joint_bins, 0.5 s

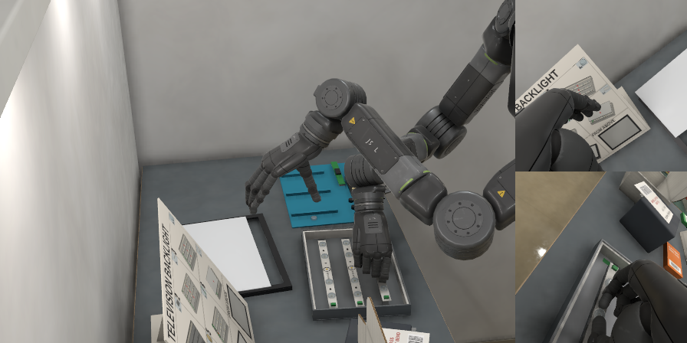R joints 25 18 -47 96 53 -72 -41, 359 3 816, 0 -3 -100, 7 100 -3, 3, tips 17 33 107, 19 58 108, 6 44 66, -10 42 59, -21 40 53. L joints 58 15 -47 94 25 -97 47, 553 65 1053, 0 0 -100, -100 0 0, 96, tips 15 12 123, 21 -106 124, 4 -106 125, -13 -107 122, -28 -104 102. Torso joints 383. Base. Camera 685 1439 1827, -5 -89 -46, -99 9 -5

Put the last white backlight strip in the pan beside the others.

127 127 128 125 127 130 128 0 128 128 128 128 128 128 128 128 128 128 128 128 128 128 128 128 128 128 128 128 128 128 255 128 128 128 128 128 128 128 128 128 128 128 128 128 128 128 128 128 128 128
